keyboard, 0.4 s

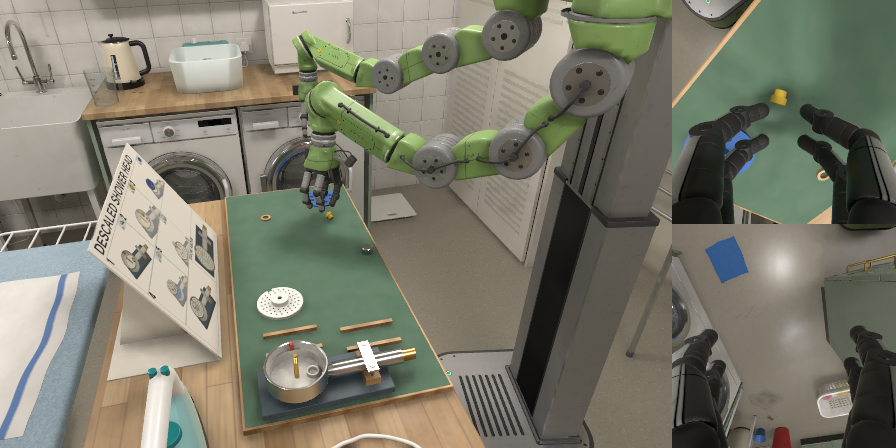R -97 567 1554, 0 100 0, 3 0 -100, 126, tips 18 -74 147, 18 74 147, -18 74 147, -18 -74 147. L -52 598 1074, -7 99 -14, -53 -16 -84, 29, tips 18 23 146, 18 -23 146, -18 -23 146, -18 23 147. Base. Camera 653, -1 53 85, 100 2 0

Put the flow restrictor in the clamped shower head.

L> d6 w2 i4 q34 j3
